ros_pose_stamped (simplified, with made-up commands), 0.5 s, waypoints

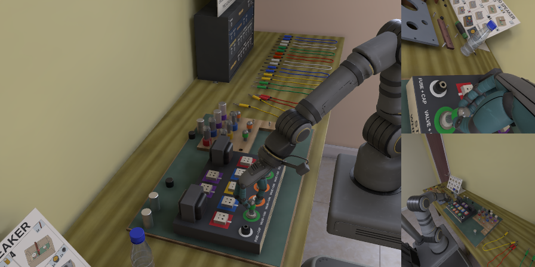R 359 294 99, -3 0 -100, 82 57 -2, 13, tips 13 26 104, 18 51 105, 3 51 105. Base. Camera 194 988 781, 32 -77 -55, -94 -35 -5
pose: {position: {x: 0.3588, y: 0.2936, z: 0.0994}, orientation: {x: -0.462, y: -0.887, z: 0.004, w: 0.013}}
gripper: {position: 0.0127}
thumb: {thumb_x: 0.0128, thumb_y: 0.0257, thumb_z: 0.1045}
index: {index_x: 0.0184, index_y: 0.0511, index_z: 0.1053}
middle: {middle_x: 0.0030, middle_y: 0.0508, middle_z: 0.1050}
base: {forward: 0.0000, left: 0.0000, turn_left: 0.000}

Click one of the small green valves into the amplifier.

pose: {position: {x: 0.3585, y: 0.2932, z: 0.0970}, orientation: {x: -0.462, y: -0.887, z: 0.004, w: 0.013}}
gripper: {position: 0.0003}
thumb: {thumb_x: 0.0139, thumb_y: 0.0364, thumb_z: 0.1016}
index: {index_x: 0.0177, index_y: 0.0435, index_z: 0.1026}
middle: {middle_x: 0.0034, middle_y: 0.0485, middle_z: 0.1039}
base: {forward: -0.0001, left: 0.0000, turn_left: 0.000}
